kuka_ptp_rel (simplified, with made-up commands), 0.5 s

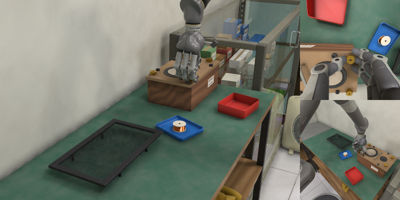R joints 36 40 18 103 -27 46 -96, 573 -199 149, 2 3 -100, 29 96 3, 23, tips 0 -22 175, 30 14 177, 0 24 178, -30 16 176. Torso joints 843. Base. Camera 378 1218 683, 22 -88 -41, -97 -24 -1

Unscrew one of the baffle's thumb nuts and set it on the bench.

PTP_REL {A1 2.45, A2 1.05, A3 3.52, A4 -0.78, A5 -4.32, A6 1.91, A7 -15.57}
GRIP(8.1)
SET_thumb({thumb_x 0.0, thumb_y -5.1, thumb_z 2.8})
SET_middle({middle_x 0.0, middle_y 4.0, middle_z 1.5})
